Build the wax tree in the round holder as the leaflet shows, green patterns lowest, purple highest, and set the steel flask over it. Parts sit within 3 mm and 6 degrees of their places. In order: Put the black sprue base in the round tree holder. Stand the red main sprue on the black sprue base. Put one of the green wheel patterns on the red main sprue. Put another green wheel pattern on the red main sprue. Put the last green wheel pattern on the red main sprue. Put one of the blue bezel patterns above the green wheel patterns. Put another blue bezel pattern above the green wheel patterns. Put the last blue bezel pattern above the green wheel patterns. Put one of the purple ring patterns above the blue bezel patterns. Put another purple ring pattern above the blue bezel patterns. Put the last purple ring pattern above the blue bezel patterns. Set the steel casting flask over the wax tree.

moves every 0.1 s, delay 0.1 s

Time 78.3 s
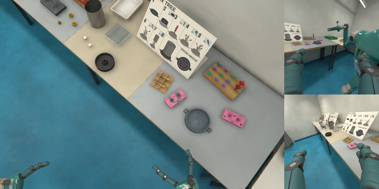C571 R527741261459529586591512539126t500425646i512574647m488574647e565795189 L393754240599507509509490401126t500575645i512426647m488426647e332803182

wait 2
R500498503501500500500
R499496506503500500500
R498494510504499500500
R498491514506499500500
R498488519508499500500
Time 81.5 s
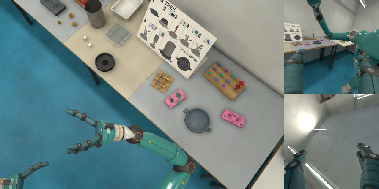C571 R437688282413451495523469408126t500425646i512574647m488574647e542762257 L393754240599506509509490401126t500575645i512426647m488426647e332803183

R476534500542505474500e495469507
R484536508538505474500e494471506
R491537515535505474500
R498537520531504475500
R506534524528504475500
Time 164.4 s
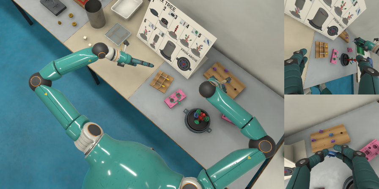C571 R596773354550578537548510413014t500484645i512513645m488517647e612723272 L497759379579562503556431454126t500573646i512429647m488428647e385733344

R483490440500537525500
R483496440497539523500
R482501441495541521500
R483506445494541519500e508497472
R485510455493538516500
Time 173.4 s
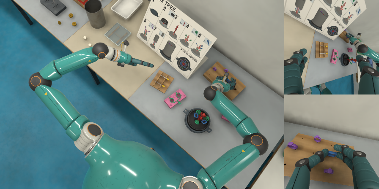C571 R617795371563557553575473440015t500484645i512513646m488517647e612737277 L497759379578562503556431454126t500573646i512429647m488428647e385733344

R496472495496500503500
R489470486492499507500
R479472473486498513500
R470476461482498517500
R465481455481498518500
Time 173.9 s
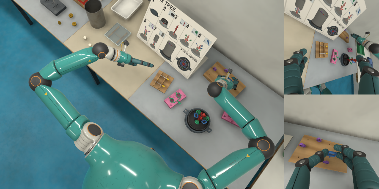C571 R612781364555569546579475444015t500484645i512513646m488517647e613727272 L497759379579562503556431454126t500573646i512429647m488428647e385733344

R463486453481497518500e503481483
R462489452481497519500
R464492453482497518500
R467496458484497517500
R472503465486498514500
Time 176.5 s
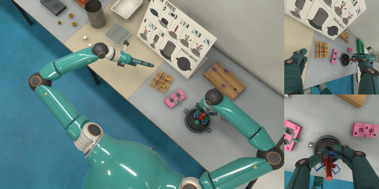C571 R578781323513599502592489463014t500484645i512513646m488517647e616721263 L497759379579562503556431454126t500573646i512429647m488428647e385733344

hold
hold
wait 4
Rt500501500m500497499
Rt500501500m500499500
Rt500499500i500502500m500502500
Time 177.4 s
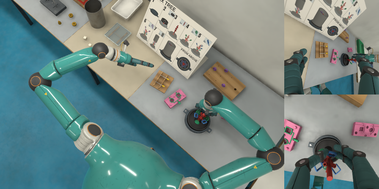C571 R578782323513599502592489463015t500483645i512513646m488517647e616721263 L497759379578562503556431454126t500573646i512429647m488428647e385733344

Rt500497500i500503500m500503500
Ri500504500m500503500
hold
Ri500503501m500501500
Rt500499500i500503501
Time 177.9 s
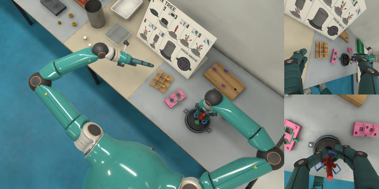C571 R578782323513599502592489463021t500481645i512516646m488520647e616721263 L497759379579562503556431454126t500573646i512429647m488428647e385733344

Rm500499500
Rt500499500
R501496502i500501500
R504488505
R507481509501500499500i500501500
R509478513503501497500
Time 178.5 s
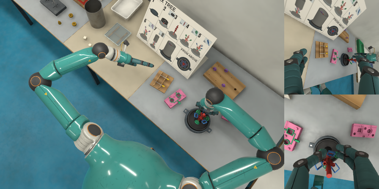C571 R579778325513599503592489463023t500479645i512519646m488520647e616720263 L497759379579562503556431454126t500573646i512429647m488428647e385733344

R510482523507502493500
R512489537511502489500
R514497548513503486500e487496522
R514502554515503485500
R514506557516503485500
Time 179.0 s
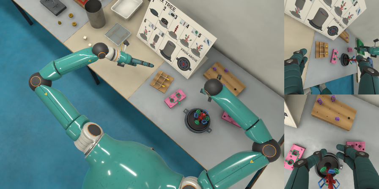C571 R585772340527595516589481458024t500479645i512520646m488520647e611717270 L497759379578562503556431454126t500573646i512429647m488428647e385733344

R514510557517503486500
R514513556517502486500
R513515555517502486500
R512517551516502487500
R511519544515501488500
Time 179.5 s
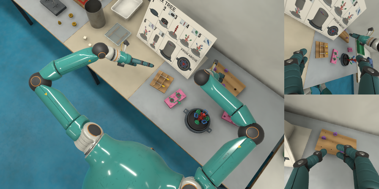C571 R594777373553574541579473446024t500479645i512520646m488520647e602723285 L497759379578562503556431454126t500573646i512429647m488428647e385733344

R508521534513501489500
R505524521511501492500
R502523511507500495500
R502517504e497508504
R500511501
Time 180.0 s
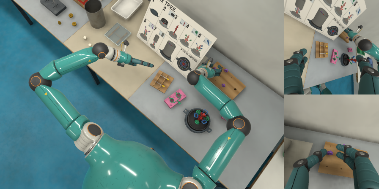C571 R597787387563558551574472440024t500479645i512520646m488520647e596734294 L497759379578562503556431454126t500573646i512429647m488428647e385733344

hold
hold
hold
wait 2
R503505501501500500500
R506511503
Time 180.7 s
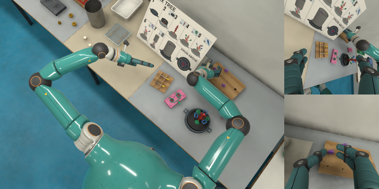C571 R597790387563557552575472440024t500479645i512520646m488520647e595734295 L497759379579562503556431454126t500573646i512429647m488428647e385733344

R507514504
R507513505
R505511505
R503508503
R501504501
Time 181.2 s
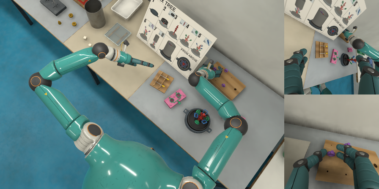C571 R600796389564557552575472439024t500479645i512520646m488520647e595738295 L497759379578562503556431454126t500573646i512429647m488428647e385733344

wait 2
R500500500t500504500i500496500m500495499
Rt500505500i500495500m500494499
Rm500495500
Rt500501500i500499500m500499500
Rt500502499i500500499m500498499
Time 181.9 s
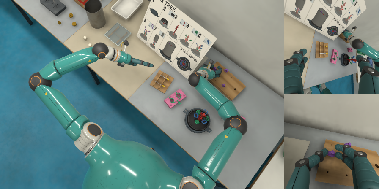C571 R601797389563557552575472439017t500483646i512516647m488516647e595739296 L497759379579562503556431454126t500573646i512429647m488428647e385733344

hold
Rt500504499i500498500m500496499
Ri500498500
Rm500496499
hold
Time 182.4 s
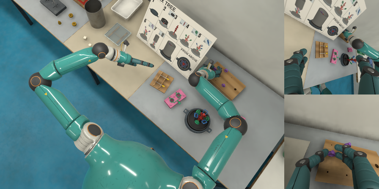C571 R601797389563557552575472439014t500484645i512515646m488516647e595739296 L497759379579562503556431454126t500573646i512429647m488428647e385733344

Ri500499500m500495499
R500497500
R500493501
R500485501500500501500t500503499i500499500
R500479500500501502500m500495498
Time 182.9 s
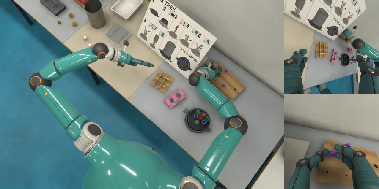C571 R601795389563557552575472440013t500484645i512514646m488516647e595738295 L497759379578562503556431454126t500573646i512429647m488428647e385733344

R498475497502504506500
R497474492505509511500m500494498
R493474482510517520500i500499500
R488475472513524527500t500504499
R484477464514528530500
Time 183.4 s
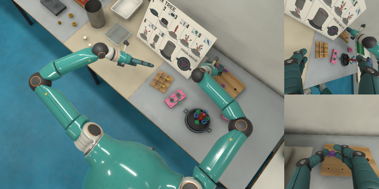C571 R599783386560564549569491428013t500484645i512513646m488516647e598732292 L497759379579562503556431454126t500573646i512429647m488428647e385733344

R482480459513530530500e517490480
R480483456511532530500e515490481
R479484454510534529500
R478486451508536527500
R478488450506538526500
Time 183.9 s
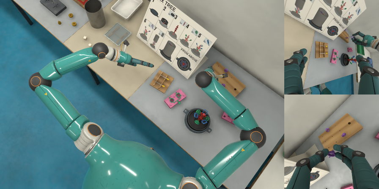C571 R588772363544582537512535407013t500484646i512512646m488516647e607727282 L497759379579562503556431454126t500573646i512429647m488428647e385733344

R477490450504539525500
R478491450503540524500
R478492450501541523500e510491481 Le500501500
R478493451500541521500e507483479
R479494453498542519500e507485479
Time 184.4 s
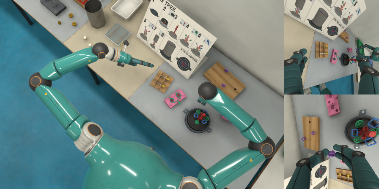C571 R576767336525595521435532431013t500484646i512512646m488516647e613725272 L497759379579562503556431454126t500573646i512429647m488428647e385733344

R480496455496542518500e508491479
R482499458494542517500
R484501462492542516500
R488503470492538513500
R493506478492533510500
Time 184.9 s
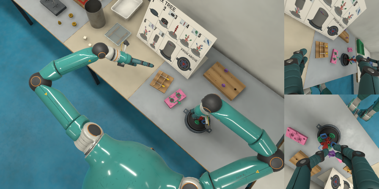C571 R566765313504600504400504498013t500484646i512512646m488516647e617721261 L497759379579562503556431454126t500573646i512429647m488428647e385733344

R498509488492526507500
R502510496493520505500
R504510502496512503500
R505509504498505502500
R504505503
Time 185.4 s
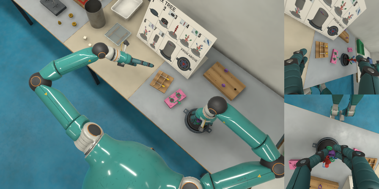C571 R564769307492599493409495541013t500484646i512512646m488516647e619722256 L497759379579562503556431454126t500573646i512429647m488428647e385733344

hold
hold
hold
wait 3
R500501500500499499500
R500504500501498498500
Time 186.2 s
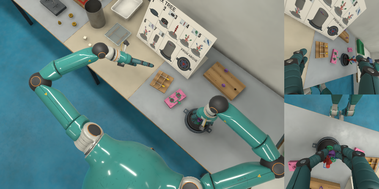C571 R565771307491599493409495542013t500484646i512512646m488516647e619723256 L497759379579562503556431454126t500573646i512429647m488428647e385733344

R500505501501497497500
R501505502
R502504502
R503504503
R503504503
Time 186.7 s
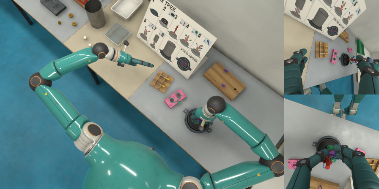C571 R566773308494600493408497539013t500484646i512512646m488516647e619724257 L497759379578562503556431454126t500573646i512429647m488428647e385733344

R503505503
R503504503
hold
R500500500
hold
hold
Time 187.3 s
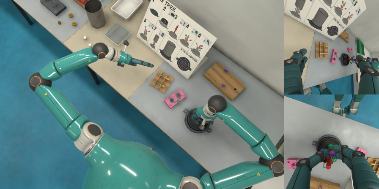C571 R567774309494600493408497539013t500484646i512512646m488516647e619725257 L497759379579562503556431454126t500573646i512429647m488428647e385733344

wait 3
Rt500502499m500495498
Rt500501500m500498500
Rt500499500m500501500
Rt500498500i500502500m500502500
Rt500497500i500504500m500503500
Rt500496500i500505500m500504500
Ri500504500
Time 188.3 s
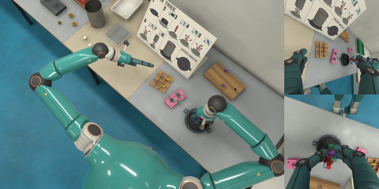C571 R567774309494600493408497539016t500482646i512513646m488518647e619725257 L497759379579562503556431454126t500573646i512429647m488428647e385733344

Ri500504501m500502500
hold
Ri500503501m500499500
Ri500502500m500499499
R497493497
R495485494500499500500
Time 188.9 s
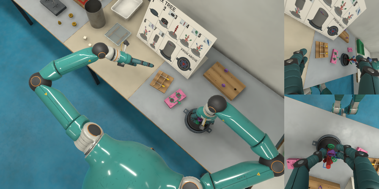C571 R567774309494600493408497539024t500479646i512520647m488520647e619725257 L497759379578562503556431454126t500573646i512429647m488428647e385733344

R494481494501495498500
R496481498503488497500
R502486507505478495500
R509492517507468492500
R515497527507461489500
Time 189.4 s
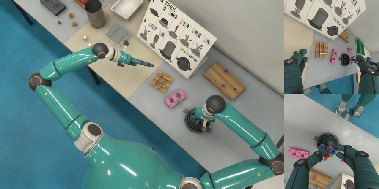C571 R566766309499600497402500522024t500479646i512520647m488520646e618721259 L497759379579562503556431454126t500573646i512429647m488428647e385733344

R519501533507458487500
R523504538505458485500e496505513
R525507541504458483500e495504513
R526508543502458482500e496505512
R527509544500459481500
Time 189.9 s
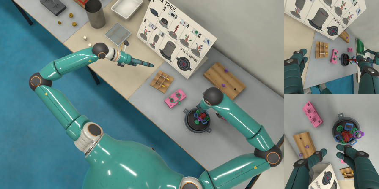C571 R578767329521597515421526444024t500479646i512520647m488520646e616724266 L497759379578562503556431454126t500573646i512429647m488428647e385733344

R528510545498460479500
R529512546497460477500
R529511546496461476500
R529512545494462474500
R528513544492463473500e492504514
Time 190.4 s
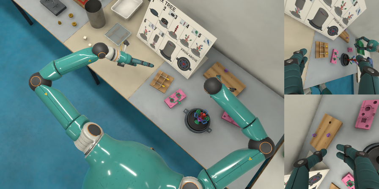C571 R592772351538588530484538409024t500479646i512520647m488520646e613727273 L497759379578562503556431454126t500573646i512429647m488428647e385733344

R527514544491465472500e491503514
R526515542490467471500e490504515
R524515539489468471500
R521517534488472472500
R517517527489476474500
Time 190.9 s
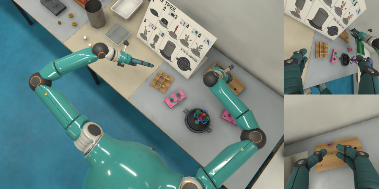C571 R608779376556569545560504420024t500479646i512520647m488520646e607730282 L497759379578562503556431454126t500573646i512429647m488428647e385733344

R511518519490481478500
R507519512492486482500
R503518506495491489500
R502515502
R501509500
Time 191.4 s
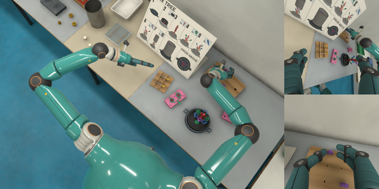C571 R613788384563558552575472440024t500479646i512520647m488520646e603734287 L497759379578562503556431454126t500573646i512429647m488428647e385733344

hold
hold
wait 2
R502505503501501500500
R505510505
R506514506
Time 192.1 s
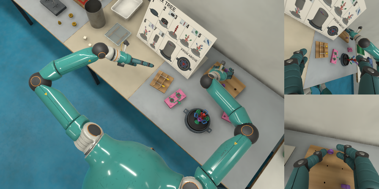C571 R613790384563557552575472440024t500479646i512520647m488520646e603736288 L497759379579562503556431454126t500573646i512429647m488428647e385733344

R506513505
R505511504
R504507503
hold
hold
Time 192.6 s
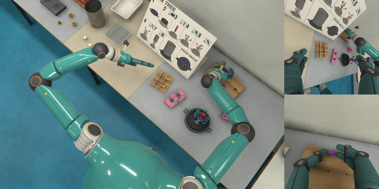C571 R616796387564557552575472439024t500479646i512520647m488520646e602740289 L497759379578562503556431454126t500573646i512429647m488428647e385733344

hold
R500500500t500506500i500495500m500496500
hold
Ri500495500m500496500
Rt500501499i500499500m500499500
Rt500503498i500499499m500498499
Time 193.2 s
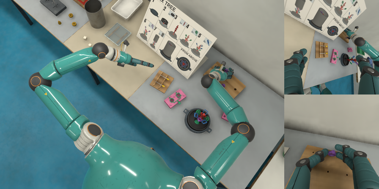C571 R616797387564557552575472439017t500483646i512516647m488518647e602740289 L497759379579562503556431454126t500573646i512429647m488428647e385733344

hold
Rt500505499i500498499m500496499
hold
hold
Rm500495499
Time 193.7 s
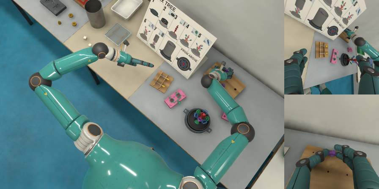C571 R616797387563557552575472439014t500485645i512514646m488518647e602740289 L497759379579562503556431454126t500573646i512429647m488428647e385733344

R500499500i500499500
R500496500500501501500
R500490500
R500482500
R499477499498499500500
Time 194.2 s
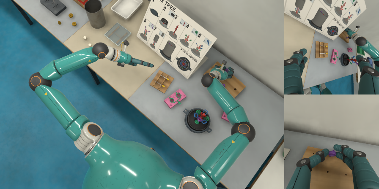C571 R616794387563558552574473439013t500485645i512513645m488517647e602739289 L497759379579562503556431454126t500573646i512429647m488428647e385733344

R497474497495497500500
R490473489490493501500
R480473477483488502500e507470486
R471474468478484503500e508468483
R464477462477482504500e506472481
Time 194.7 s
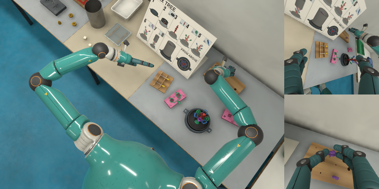C571 R611782382557566549580466451013t500485645i512513645m488517647e604729285 L497759379579562503556431454126t500573646i512429647m488428647e385733344

R461480460478480505500e506475482
R460485458478480506500
R460486458480479507500
R460486458482479507500
R461488457482478507500
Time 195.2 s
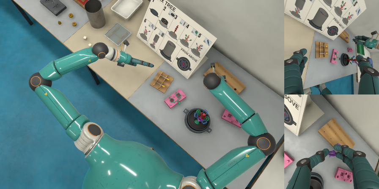C571 R588771358533588534593465502013t500485645i512513645m488517647e608717275 L497759379579562503556431454126t500573646i512429647m488428647e385733344

R462489457483477508500i500499500m500494498
R466492459485478509500e505494487
R471496462487479509500e505496488
R479501466489481509500e506501489
R488507472491485507500e509505487
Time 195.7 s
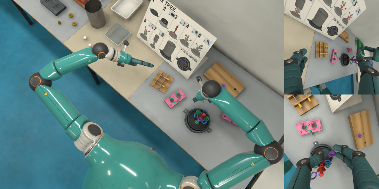C571 R570767336509598518587484547013t500485645i512512645m488517647e611713268 L497759379579562503556431454126t500573646i512429647m488428647e385733344

R496510479494491505500
R500510487497496503500
R501506493
R500503497
R500501499500500500500
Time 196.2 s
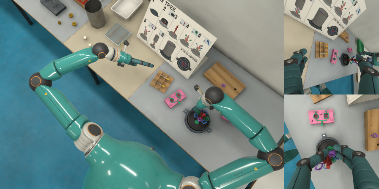C571 R568771327501599511582493557012t500485645i512512645m488517647e614715263 L497759379579562503556431454126t500573646i512429647m488428647e385733344

hold
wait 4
R500501500499499499500
R501503499499498499500
R502505498498497498500
R502505497
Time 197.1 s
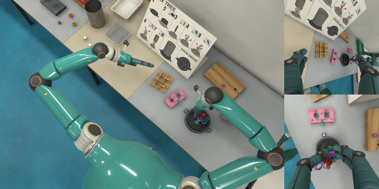C571 R568772327501599510581493559012t500485645i512512645m488517647e614715263 L497759379579562503556431454126t500573646i512429647m488428647e385733344

R501504497
R501504496
R501504496
R502504496
R502503496
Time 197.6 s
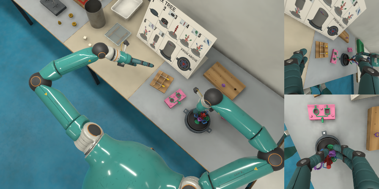C571 R569774325503600509579493560012t500485645i512512645m488517647e615716262 L497759379579562503556431454126t500573646i512429647m488428647e385733344

R501502498
hold
hold
hold
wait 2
Rt500502500m500497499
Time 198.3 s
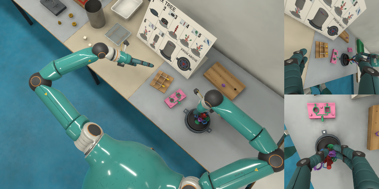C571 R570775324503600509580492560012t500485645i512512645m488517647e615716261 L497759379579562503556431454126t500573646i512429647m488428647e385733344

Rt500501500m500499500
Rt500499500i500502500m500501500
Rt500497500i500503500m500503500
Rt500496500i500505500m500504500
Rt500496500
Rt500497500i500504501m500501500
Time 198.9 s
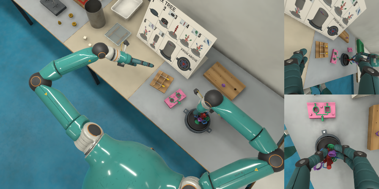C571 R570775324503600509579493560019t500482646i512515645m488521647e615716261 L497759379578562503556431454126t500573646i512429647m488428647e385733344

Rt500498500i500503501m500499500
hold
hold
R499496502i500502501
R498488505
R498481510501502499500i500501500
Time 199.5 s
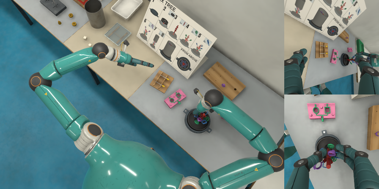C571 R569774325503600509579493560024t500479646i512519647m488521647e615716262 L497759379578562503556431454126t500573646i512429647m488428647e385733344

R500478514504507497500
R507483520508514494500
R520493527513523490500
R532504533518531488500e495495506
R540513536523534488500
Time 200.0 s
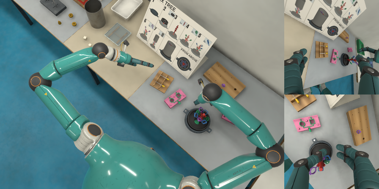C571 R575766336518596521590476535024t500479646i512520647m488520647e612713265 L497759379578562503556431454126t500573646i512429647m488428647e385733344

R544519538527533489500
R545524537530531491500
R543526534531529493500
R538527530530525495500
R529528524527520496500
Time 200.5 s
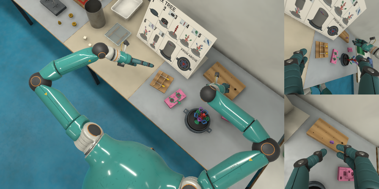C571 R599777355552573544585462464024t500479646i512520647m488520647e612719270 L497759379578562503556431454126t500573646i512429647m488428647e385733344

R518529515522514497500
R510527508515509498500
R504520503507504499500
R501512500
R500506499e500500500
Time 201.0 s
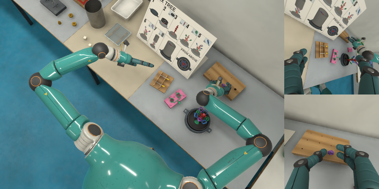C571 R606789362563557552575472440024t500479646i512520647m488520647e612732275 L497759379578562503556431454126t500573646i512429647m488428647e385733344

R500502500e499498501
hold
hold
hold
hold
